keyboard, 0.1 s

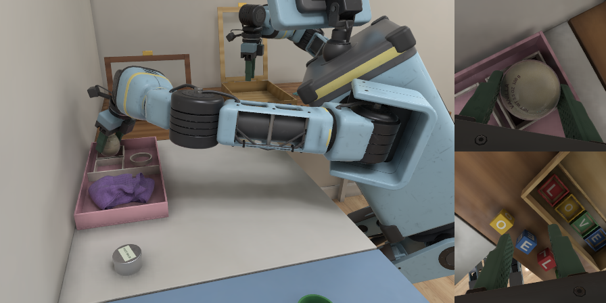R 85 290 1236, 0 100 0, 29 0 96, 40. L -336 401 879, -45 87 22, 43 -1 90, 60. Base. Camera 452, 0 44 90, 100 -1 0

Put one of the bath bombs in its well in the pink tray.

L> f3 x5
